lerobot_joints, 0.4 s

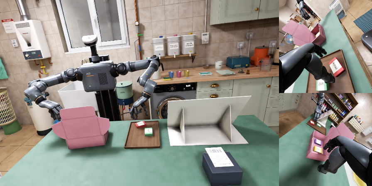R joints 37 77 -28 115 109 -58 -33, 542 -192 170, 7 15 -99, 34 92 17, 60, tips 17 8 123, 27 85 125, 6 85 125, -16 85 121. L joints 24 98 -33 114 123 -50 -67, 495 332 90, 16 4 -99, -22 98 0, 84, tips 17 3 124, 28 -96 125, 6 -97 125, -13 -40 67. Torso joints 661. Base. Camera 1459 337 614, -94 1 -35, 5 99 -10
{"right_j1.pos": 36.7, "right_j2.pos": 77.4, "right_j3.pos": -28.3, "right_j4.pos": 115.2, "right_j5.pos": 109.4, "right_j6.pos": -58.0, "right_j7.pos": -32.8, "right_grip.pos": 62, "right_thumb_x.pos": 16.9, "right_thumb_y.pos": 8.3, "right_thumb_z.pos": 123.3, "right_index_x.pos": 27.0, "right_index_y.pos": 84.6, "right_index_z.pos": 124.8, "right_middle_x.pos": 5.6, "right_middle_y.pos": 85.0, "right_middle_z.pos": 124.8, "right_ring_x.pos": -16.0, "right_ring_y.pos": 84.6, "right_ring_z.pos": 121.2, "left_j1.pos": 24.2, "left_j2.pos": 97.5, "left_j3.pos": -32.6, "left_j4.pos": 114.4, "left_j5.pos": 123.0, "left_j6.pos": -50.5, "left_j7.pos": -66.6, "left_grip.pos": 87, "left_thumb_x.pos": 16.8, "left_thumb_y.pos": 3.3, "left_thumb_z.pos": 123.8, "left_index_x.pos": 28.1, "left_index_y.pos": -96.5, "left_index_z.pos": 124.6, "left_middle_x.pos": 5.6, "left_middle_y.pos": -97.1, "left_middle_z.pos": 124.7, "left_ring_x.pos": -13.1, "left_ring_y.pos": -40.4, "left_ring_z.pos": 66.6, "t1.pos": 660.5, "forward.pos": 0.0, "left.pos": 0.0, "turn_left.pos": 0.0}

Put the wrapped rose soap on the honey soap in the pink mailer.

{"right_j1.pos": 36.7, "right_j2.pos": 77.3, "right_j3.pos": -28.3, "right_j4.pos": 115.1, "right_j5.pos": 109.4, "right_j6.pos": -58.0, "right_j7.pos": -32.8, "right_grip.pos": 63, "right_thumb_x.pos": 17.0, "right_thumb_y.pos": 8.1, "right_thumb_z.pos": 123.3, "right_index_x.pos": 27.4, "right_index_y.pos": 84.4, "right_index_z.pos": 124.7, "right_middle_x.pos": 5.6, "right_middle_y.pos": 85.5, "right_middle_z.pos": 124.8, "right_ring_x.pos": -16.4, "right_ring_y.pos": 84.8, "right_ring_z.pos": 121.2, "left_j1.pos": 22.7, "left_j2.pos": 94.9, "left_j3.pos": -35.2, "left_j4.pos": 114.3, "left_j5.pos": 118.3, "left_j6.pos": -46.8, "left_j7.pos": -63.7, "left_grip.pos": 87, "left_thumb_x.pos": 16.9, "left_thumb_y.pos": 3.3, "left_thumb_z.pos": 123.8, "left_index_x.pos": 27.8, "left_index_y.pos": -96.6, "left_index_z.pos": 124.6, "left_middle_x.pos": 5.6, "left_middle_y.pos": -97.0, "left_middle_z.pos": 124.7, "left_ring_x.pos": -13.3, "left_ring_y.pos": -40.4, "left_ring_z.pos": 66.3, "t1.pos": 660.5, "forward.pos": 0.0, "left.pos": 0.0, "turn_left.pos": 0.0}
